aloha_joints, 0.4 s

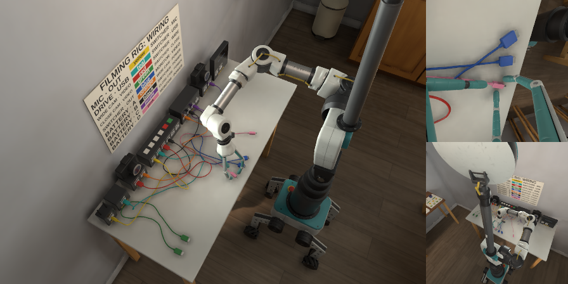R joints 105 1 -110 84 -57 67 96, 374 214 12, -35 15 -93, -85 37 38, 37, tips 0 -29 167, 21 10 201, -21 10 201. Torso joints 247. Base. Camera 146 858 1367, 25 -47 -85, -88 -47 0
[1.828, 0.010, -1.927, 1.469, -0.996, 1.163, 1.668, 0.21, 0.000, -0.029, 0.167, 0.021, 0.010, 0.201, -0.021, 0.010, 0.201, 0.247, 0.000, 0.000, 0.000]

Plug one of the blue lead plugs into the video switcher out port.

[1.828, 0.011, -1.927, 1.470, -0.996, 1.163, 1.668, 0.19, 0.000, -0.029, 0.167, 0.017, 0.010, 0.200, -0.017, 0.009, 0.200, 0.247, 0.000, 0.000, 0.000]
